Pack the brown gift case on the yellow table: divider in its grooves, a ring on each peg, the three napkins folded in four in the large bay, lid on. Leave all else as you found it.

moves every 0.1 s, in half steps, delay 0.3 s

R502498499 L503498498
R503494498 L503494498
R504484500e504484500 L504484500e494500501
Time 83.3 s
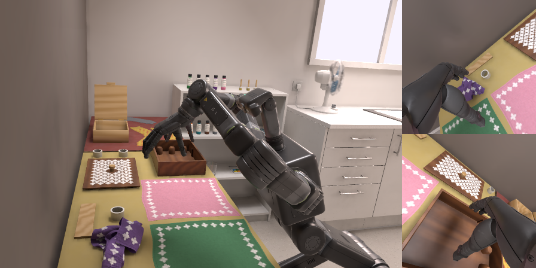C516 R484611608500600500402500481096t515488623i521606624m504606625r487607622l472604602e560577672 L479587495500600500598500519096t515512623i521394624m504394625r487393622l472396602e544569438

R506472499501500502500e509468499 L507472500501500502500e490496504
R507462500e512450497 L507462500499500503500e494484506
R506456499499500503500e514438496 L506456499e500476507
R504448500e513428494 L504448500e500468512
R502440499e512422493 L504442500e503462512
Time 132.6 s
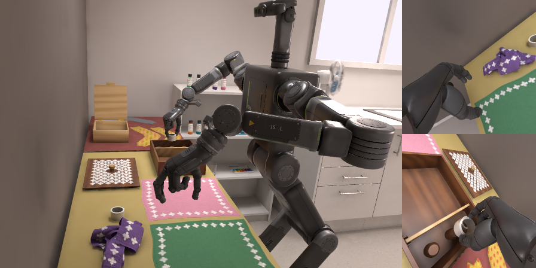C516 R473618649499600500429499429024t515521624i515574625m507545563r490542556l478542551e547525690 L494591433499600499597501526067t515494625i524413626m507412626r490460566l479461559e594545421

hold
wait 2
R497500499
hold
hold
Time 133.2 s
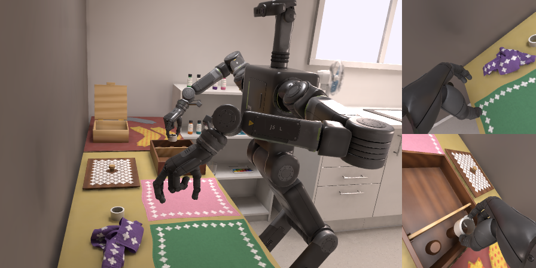C516 R473618649500600500429500429024t515521624i515574625m507545563r490542556l478542551e547525690 L494591433500600499597501526067t515494625i524413626m507412626r490460566l479461559e594545421

hold
R500524500
R503548501
R503562501
R500556500
R499552498
R497546499
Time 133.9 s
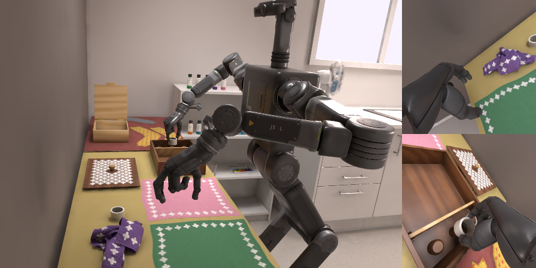C516 R474625649500600500429500429024t515521624i515574625m507545563r490542556l478542551e544528690 L494591433500600499597501526067t515494625i524413626m507412626r490460566l479461559e594545421

R498530501
hold
R500500500
hold
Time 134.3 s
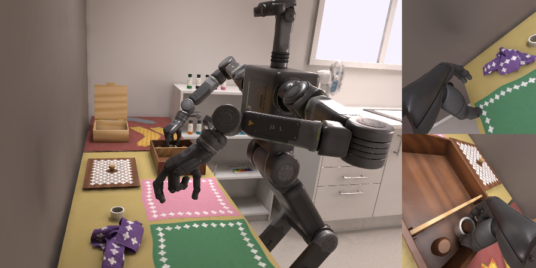C516 R473635649500600500429500429024t515521624i515574625m507545563r490542556l478542551e540533690 L494591433500600499597501526067t515494625i524413626m507412626r490460566l479461559e594545421

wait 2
Rt500508499i501492499r500501500
Rt500503500i500497500
Rt500499500i500501500r500499500
Rt500499500i500501500r500499500
Rt500498500i500502500
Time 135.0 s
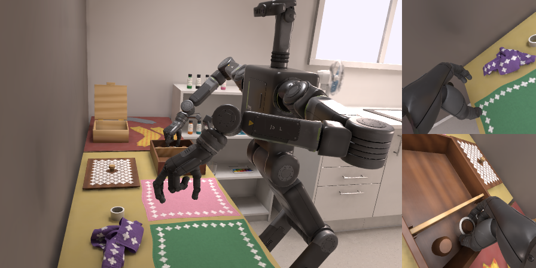C516 R474635649500600500429500429025t515520625i515575626m507545563r490543556l478542551e540533690 L494591433500600499597501526067t515494625i524413626m507412626r490460566l479461559e594545421

Rt500498500i500502500
Rt500498500
Rt500498500m500499504r500499502l500499501
R499494498m500500506r500499506l501498505
R499466498m500500506r500499505l500499504
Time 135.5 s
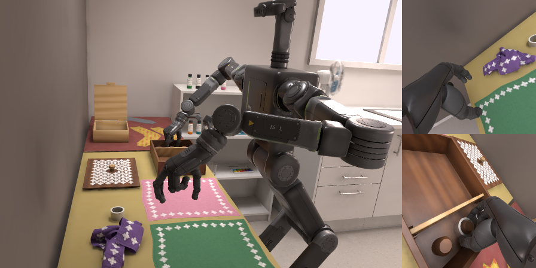C516 R474635649500600500429500429029t515517625i515578626m507545563r490542556l478542551e540533690 L494591433500600499597501526067t515494625i524413626m507412626r490460566l479461559e594545421

R498434497m500500506l501498504
R496412486m500499505r500500502l501498503
R493412465r500500502l501499504
R485438429r500500502
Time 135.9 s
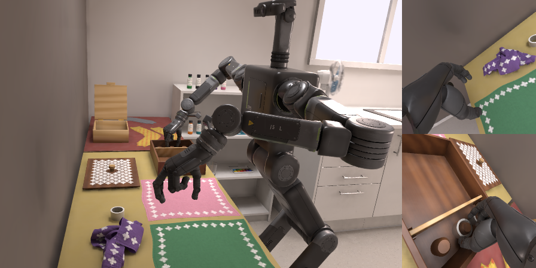C516 R473629649500600500429500429030t515516625i515578626m507545570r490540562l478540555e542530690 L494591434500600499597501526067t515494625i524413626m507412626r490460566l479461559e594545421

R478468399r500500502
R474490377m500500501r500500502
R472498374r500500502
R470498371
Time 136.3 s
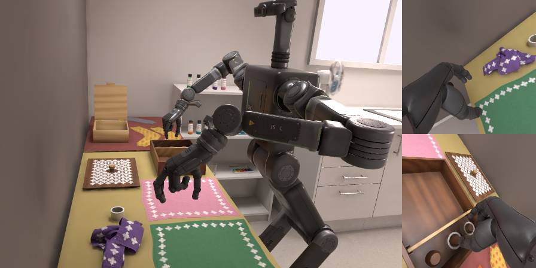C516 R471616637500600500429500429030t515516625i515578626m507544574r490540564l479539559e542526689 L494591433499600499597501526067t515494625i524413626m507412626r490460566l479461559e594545421

R470500371
R471498372
R473498371
R471498372
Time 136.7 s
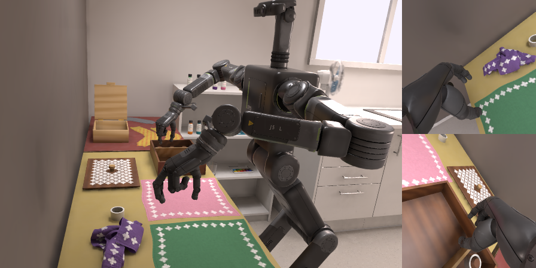C516 R466616612500600500429500429030t515516625i515578626m507544574r490540566l479539559e528541687 L494591433500600499597501526067t515494625i524413626m507412626r490460566l479461559e594545421

R473500371
R473498371e412582411
R474498373e415568400
R473498371e420558392
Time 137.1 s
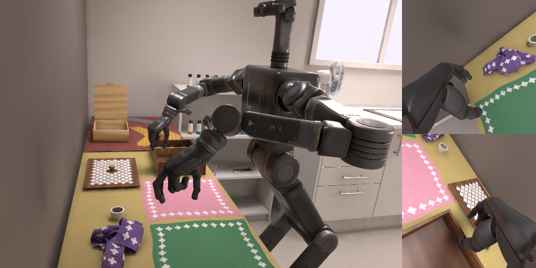C516 R461616587500600500429500429030t515516625i515578626m507544574r490540566l479539559e512562675 L494592433500600499597501526067t515494625i524413626m507412626r490460566l479461559e594545421

R474500373
R475498370
R474498373
R474500373
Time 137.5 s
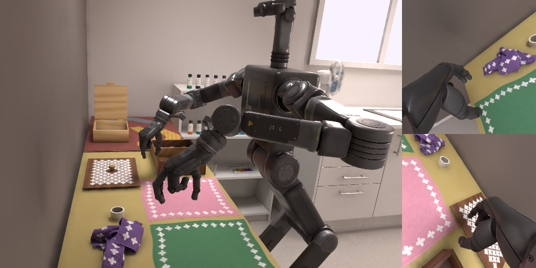C516 R456616562500600500429500429030t515516625i515578626m507544574r490540566l479539559e496574655 L494592433500600499597500526067t515494625i524413626m507412626r490460566l479461559e594545421

R475500375
R475498375
R475498375e473494376
R475498375
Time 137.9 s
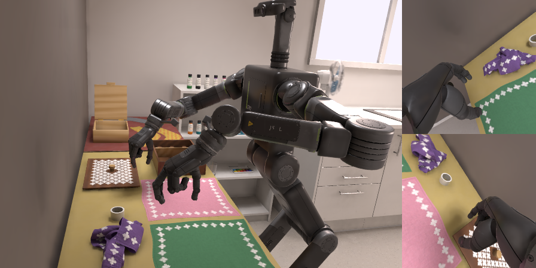C516 R451616537500600500429501429030t515516625i515578626m507544574r490540566l479539559e486579630 L493592433500600499597500526067t515494625i524413626m507412626r490460566l479461559e594545421

R475496375
R475498375
R475502382
R480526402e514478393
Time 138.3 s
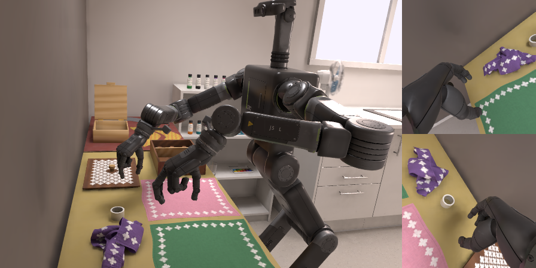C516 R446616511501600501429501429030t515516625i515578626m507544574r490540566l479539559e483577605 L493592433500600499597500526067t515494625i524413626m507412626r490460566l479461559e594546421

R486552431e513480422
R491570466e508486455
R495568491e504492479
R499546505e501498495
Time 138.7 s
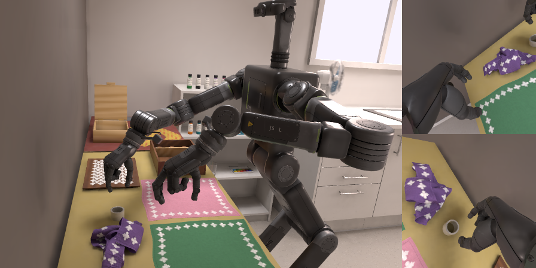C516 R442621491501600501429501429030t515516625i515578626m507544574r490540566l479539559e485573583 L493592433500600499597500526067t515494625i524413626m507412626r490460566l479461559e594546421

hold
hold
hold
hold
